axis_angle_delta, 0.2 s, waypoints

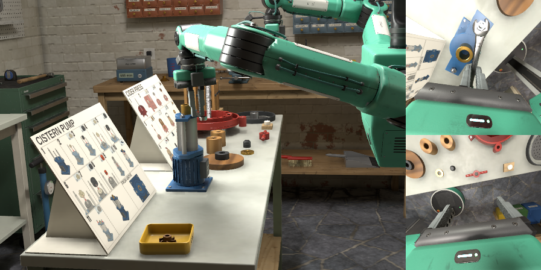R 428 -547 322, 0 0 -100, 0 -100 0, 110. L 603 48 228, -5 2 -100, -91 -40 4, 12. Base. Camera 294 1576 521, 19 -96 -23, -98 -18 -4

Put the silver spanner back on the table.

right position: 0.2 0.1 0.0; rotation: -0.51 0.86 -0.02 0.2
left position: 1.4 0.7 0.0; rotation: 0.38 -0.90 0.22 2.2; gripper: 0.0
